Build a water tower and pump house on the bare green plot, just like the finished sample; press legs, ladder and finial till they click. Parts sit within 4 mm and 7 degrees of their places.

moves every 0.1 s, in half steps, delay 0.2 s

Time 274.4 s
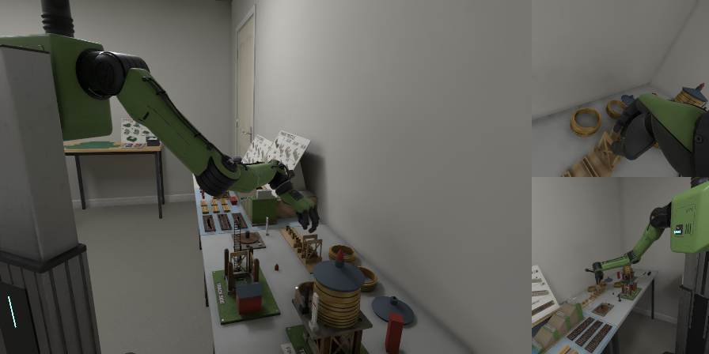C515 R538601471524597503558488420015t515532624i523562625m506562625r490540566e470546431

R505504496503534503500
R503504497503530503500
R502504499503524500500
R502502499503518500500
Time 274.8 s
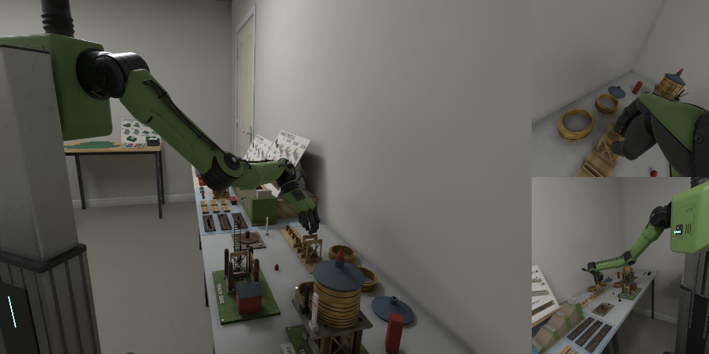C515 R539602470521598499534492406015t515532624i523562625m506562625r490540566e471545441

R500500500
hold
hold
hold
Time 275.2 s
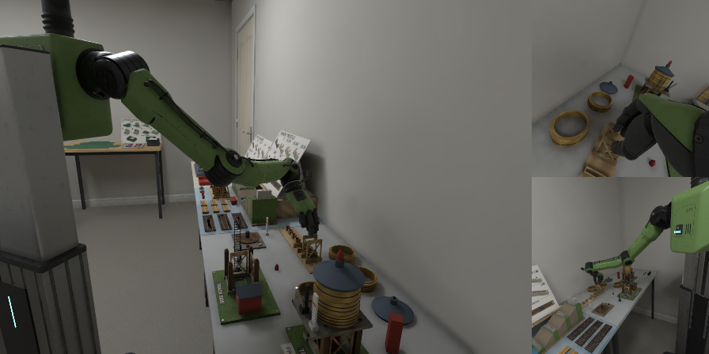C515 R540602470521598498526493404015t515532624i523562625m506562625r490540566e472545444

R500508500
R502518499502498499500
R502524499503498500500
R500524500
R500514500501500502500
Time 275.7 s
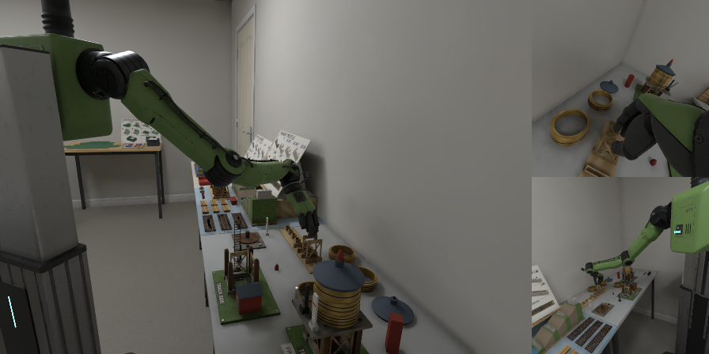C515 R540605470521598500527494404015t515532624i523562625m506562625r490540566e471545444

R500504500
R500500500
hold
Rt500504500i500496500m500496500
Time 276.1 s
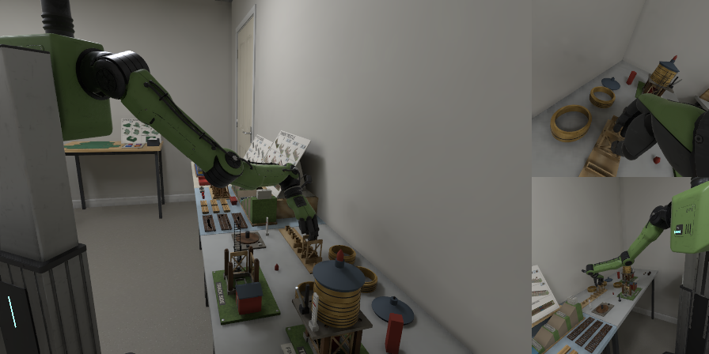C515 R540607470520598501527495404014t515532624i523561625m506561625r490540566e471545445

Rt500505500i500495500
Rt500505500i500495500m500495500
Rt500505500i500495500m500495500
Rt500504500i500495500m500495500
Rt500504500i500495500m500495500
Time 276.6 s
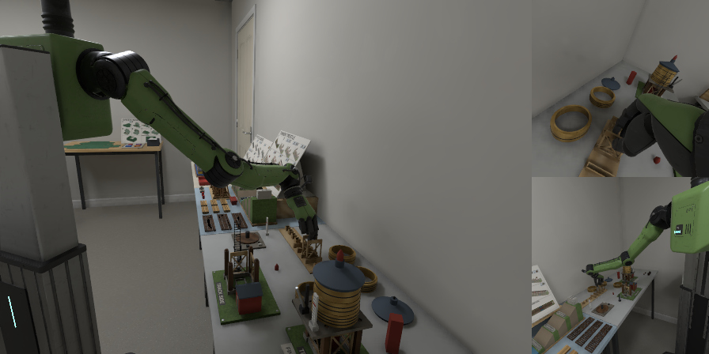C515 R540607470520598501527495404003t515537624i524556626m506556625r490540566e471545445

Rt500503499i500498499m500499499
Rt501508497i499497498m500498498r500501499
Rt501512496i499496498m500497498r500500497
Rt501510496m500496498r500500497
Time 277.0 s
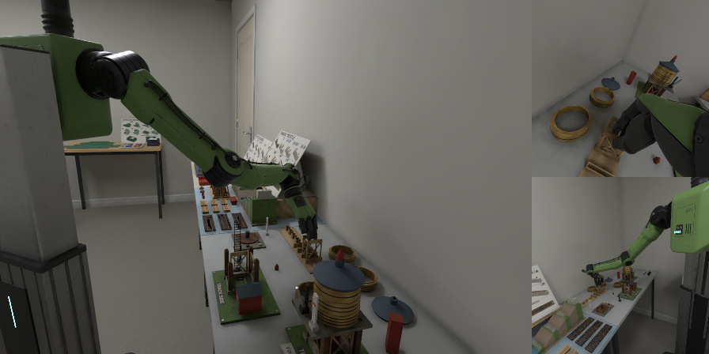C515 R540607470520598501527495404001t515538625i524554626m506554625r490540566e471545445

Rt501510497i499494498r500500497
Rm500495498r500500497
Rr500500497
Rr500498499
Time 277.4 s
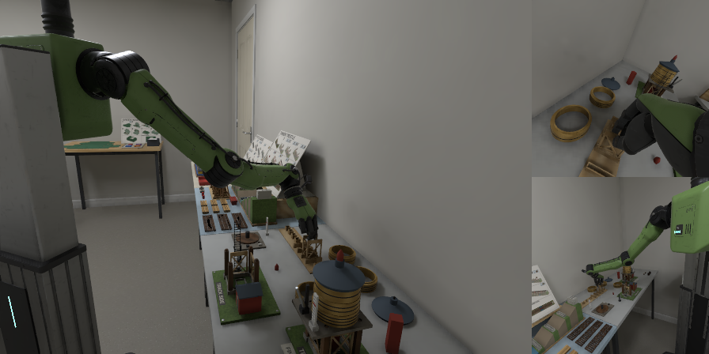C515 R540607470520598501527495404000t515539624i524554626m506554625r490540561e471545445

Rr500498499
hold
Rr500499499
Rr500499499
Ri498495498
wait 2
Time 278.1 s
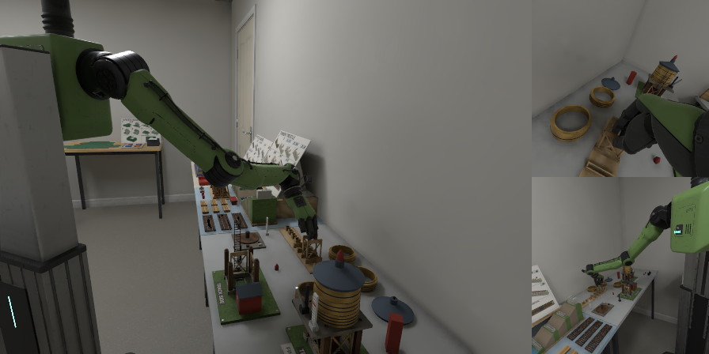C515 R540607470520598501527495404000t515539624i524554625m507554625r490538559e471545445

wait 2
R500496500
R500484500e499484498
R500466500e499468498
R499452498e500458497
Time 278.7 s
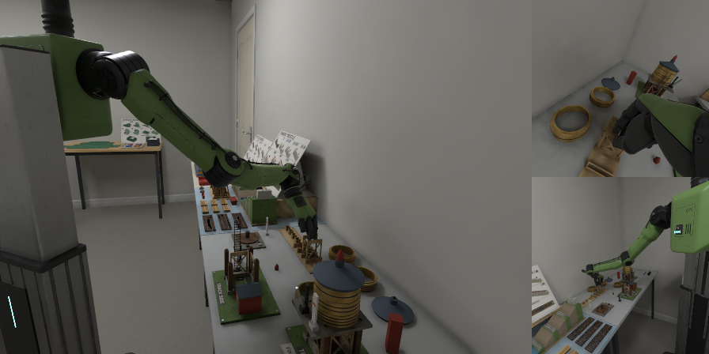C515 R540606470520598500527495404000t515539624i524554625m507554625r490538559e471544444

R497444500e502454496
R499450498e500454497
R500452500e500454500
R500456500e500456500
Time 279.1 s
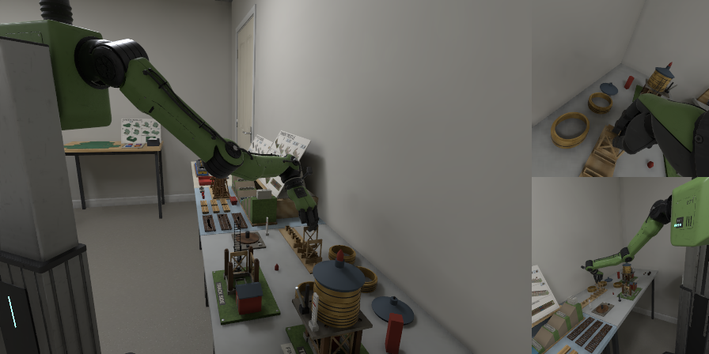C515 R540596470521598500527494404000t515539624i524554625m507554625r490538559e471535444

R500462500e498458501
R497476500e497468503
hold
hold
